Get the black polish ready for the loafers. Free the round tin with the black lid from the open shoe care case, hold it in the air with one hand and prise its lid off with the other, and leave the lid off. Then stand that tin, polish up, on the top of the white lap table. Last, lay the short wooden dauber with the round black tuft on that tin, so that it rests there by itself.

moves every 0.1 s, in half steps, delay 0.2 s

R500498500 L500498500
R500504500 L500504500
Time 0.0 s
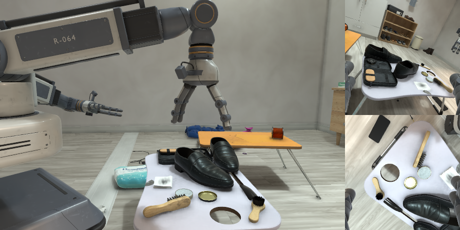C508 R516521390500600501424499565126t500425646i512574647m488574647e492465387 L428530513594507468471468410126t500575645i512426647m488426647e362516510

R500518500e500520500 L500518500e500520500
R499532499e500536500 L500534500e500536500
R499540499e499542499 L500540500e500542500
R500534500e500538500 L499534499e500538500
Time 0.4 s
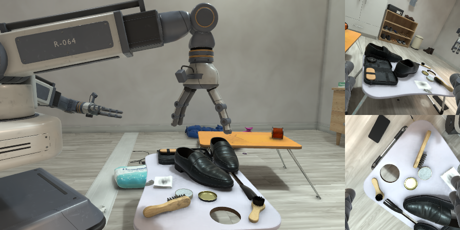C508 R516524390500600501424499565126t500425646i512574647m488574647e492467387 L428534513594507468471468410126t500575645i512426647m488426647e362518510

R500524500 L499524499
Re500510500 Le500510500
hold
hold
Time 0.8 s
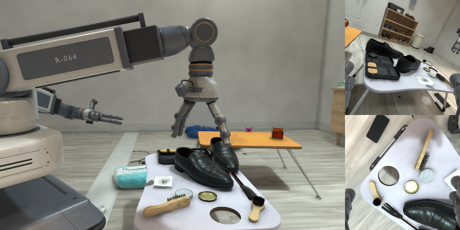C508 R516531390500600501424499565126t500425646i512574647m488574647e492475387 L428540512594507468471468410126t500575645i512426647m488426647e362525510

hold
hold
R496496513503508503500t500506500i500494500m500494500 L514504497506506500500t500493500i500507500m500507500
R493492527506518506500t500512500i500488500m500488500 L530512493513512501500t500488500i500512500m500512500
R491490537508526509500t500511500i500489500m500489500 L544520490518518504500t500489500i500512500m500512500
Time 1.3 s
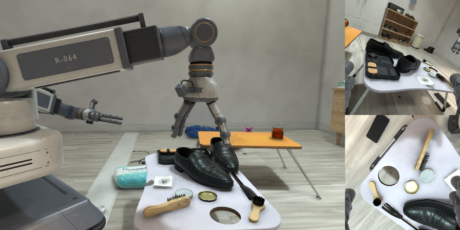C508 R516531390500600501424499565126t500425646i512574647m488574647e492475387 L428540512594507468471468410126t500575645i512426647m488426647e362526510

R490488541510532510500t500509499i500490499m500490499 L552524487523522506500t500491500i500511500m500511500
R489488545511534511500t500507500i500489500m500489500 L557526486524526504500t500493500i500511500m500511500
R489490548514534511500t500506500i500489500m500489500 L557526486524526504500t500494500i500511500m500511500
R489492548514534511500t500506500i500488500m500488500 L558526487524524504500t500494500i500511500m500511500
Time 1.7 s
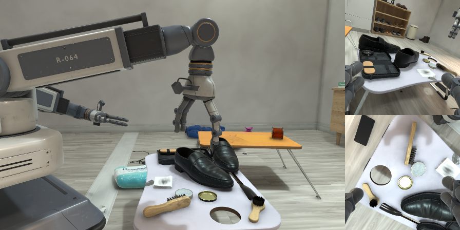C508 R514529397494600506437491577106t500438646i512561647m488561647e494473390 L437545510589514457461479411106t500562646i512440647m488440647e372526515

R490492547511534511500t500507500i500489500m500489500 L559526486524524504500t500494500i500511500m500511500
R491494545511534511500t500507500i500489500m500489500 L558526485524524504500t500493500i500511500m500511500
R494496545513534510500t500508500i500495500m500495500 L558526485527524504500t500492500i500511500m500511500
R496498544514534511500t500509500i500495500m500495500 L558526485527524504500t500491500i500512500m500512500
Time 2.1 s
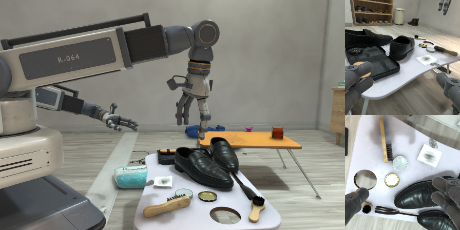C508 R512527408489598517460480589084t500446646i512547647m488547647e495473393 L449551506579525444444493417085t500555646i512453647m488453647e388527520

R497498542513534513500t500509500 L559526486524524504500t500491500i500512500m500512500
R497498542511534511500t500501500i500497500m500497500 L559524486524524504500t500491500i500512500m500512500
R497500545513534510500t500513498i500487498m500487498 L558524485524524504500t500491500i500513500m500513500
R498504544513536510500t500502500i500498500m500498500 L558524485524524504500t500489500i500506500m500506500
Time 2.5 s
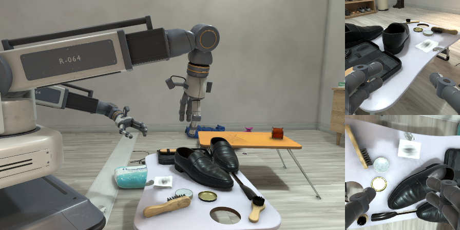C508 R511527418486595529487469594067t500456646i512540647m488540647e495474396 L462558503567539437430506429061t500545646i512467647m488467647e405526523

R498504544511534511500t500516498i500491499m500491499 L558526485525524506500t500488500i500506500m500506500
R500506545511534511500t500498501i500506501m500506501 L558526485525524506500t500487500
R501506547513534510500t500497500 L555524485524522504500t500497499i500502499m500502499
R503508545513534510500 L545518489520518503500t500490497i500509498m500509498
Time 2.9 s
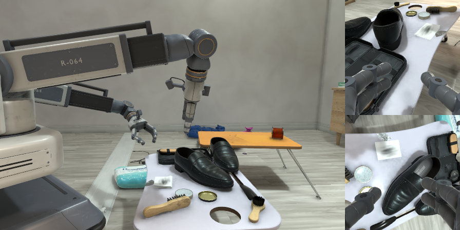C508 R511528428488591540514462591053t500463645i512533646m488533646e494477398 L475564499553553434417515446038t500532646i512477647m488477647e424525523

R503510545513534510500i500503500m500503500 L531512492513514501500t500495500i500501500m500501500
R503510545513534510500 L517504494507508501500t500491498i500505499m500505499
R503510545513534510500 L504498499503502500500t500482494i500512496m500512496
R504514547511534511500 Lt500501501i500497501m500497501
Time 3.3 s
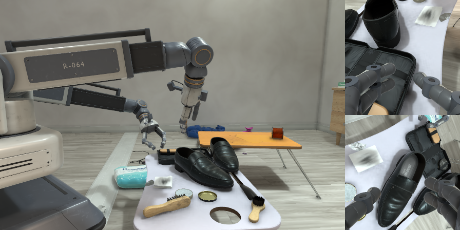C508 R512530438492586550540456581060t500461645i512538647m488538647e492481402 L484569496542563435410519461022t500522645i512483646m488483646e439524521

R507516550511534511500
R508516551513534510500 Li500491502m500491502
R508516551513536510500 Lt500504501
R507518550513534510500 L500498500
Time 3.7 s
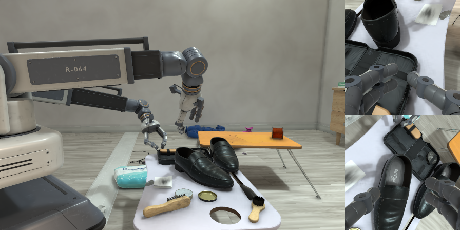C508 R513534449499581558563455564061t500460645i512539647m488539647e490486406 L485569496541564436410520462017t500517645i512484646m488484646e440523521

R507520550513534510500
R508522551513534510500
R510522552511534511500
R510524555511534511500
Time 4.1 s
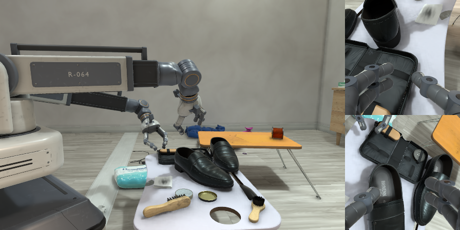C508 R515538460508576565580456541061t500460645i512539647m488539647e487492412 L485569496541564436410520462024t500521646i512480646m488480646e440523521

R511526557511534509500
R511528557511534509500
R511526557513536510500
R514528557513536510500
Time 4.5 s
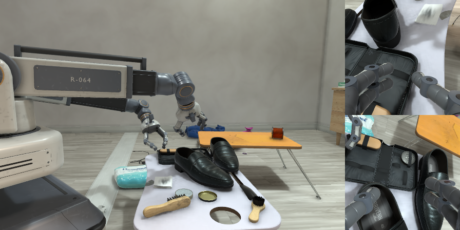C508 R518544473519572567591462515061t500460645i512539647m488539647e484499420 L485569496541564436410520462024t500521646i512480646m488480646e440523521

R514530557513534510500
R514532559511534511500
R514534565511534511500
R515536567513534510500
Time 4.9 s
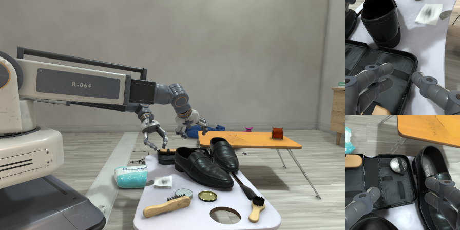C508 R522551485531568567594469488061t500460645i512539647m488539647e482506431 L485569496541564436410520462024t500521646i512480646m488480646e440523521

R517538565513534510500
R517538565511534511500
R515536564510532510500
R513528552510528507500
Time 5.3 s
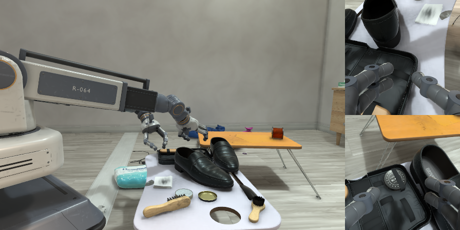C508 R526559499542565563590480462061t500460645i512539647m488539647e481515445 L485569496541564436410520462024t500521646i512480646m488480646e440523521

R508520537508520506500
R504508518504512504500
R500502506501504501500
hold
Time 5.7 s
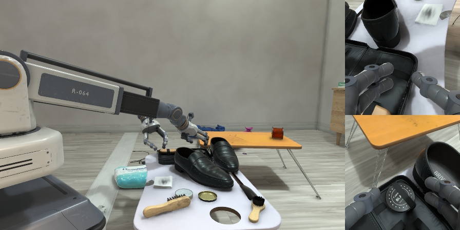C508 R529567511550564558581488443061t500460645i512539647m488539647e481521458 L485569496541564436410520462024t500521646i512480646m488480646e440523521

hold
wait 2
R499494499 L499496499
R500494497
hold
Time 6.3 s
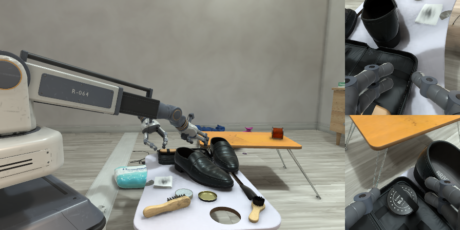C508 R529567511551564558580489442061t500460645i512539647m488539647e481522459 L485569496541564436410520462024t500521646i512480646m488480646e440524521

hold
hold
R500510503 L496512501
R503522506 L490526504
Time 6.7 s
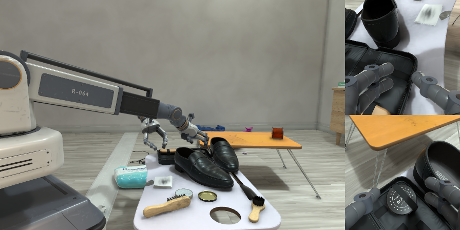C508 R529567511551564558580489442061t500460645i512539647m488539647e481522459 L485569496541564435410520462024t500521646i512480646m488480646e440523521

R503528506 L490532504
R501526501 L494530503
R500524500 L496528501
R500522500 L499522501
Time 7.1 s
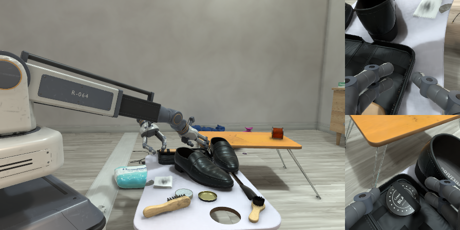C508 R530572512550564558580489442061t500460645i512539647m488539647e482525460 L483575497542564435410520462024t500521646i512480646m488480646e439528521

R500522500 L500512500
R500518500
R500510500
hold
